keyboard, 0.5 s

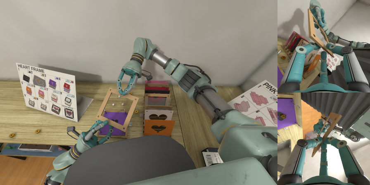R -68 380 321, -37 47 -80, -19 -88 -43, 0, tips 0 -11 145, 5 4 145, -5 4 145. L -136 455 209, 72 -42 55, -19 -89 -42, 19, tips 0 17 147, 16 -9 147, -15 -9 147. Base. Camera 669, 0 76 64, 100 0 0

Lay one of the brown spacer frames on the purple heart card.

R> r1 z22 L> r1 x14 thumb 0 -3 0 index -2 1 0 middle 7 3 1
